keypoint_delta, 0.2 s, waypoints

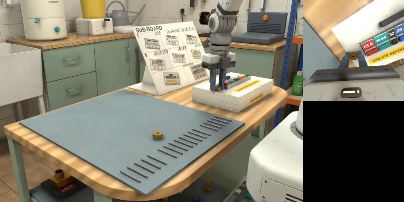R 234 301 989, 0 100 0, 91 0 40, 26. Base. Camera 373, 0 34 94, 100 1 0

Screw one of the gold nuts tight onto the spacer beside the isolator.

R499500499490500496511500503 B500500500
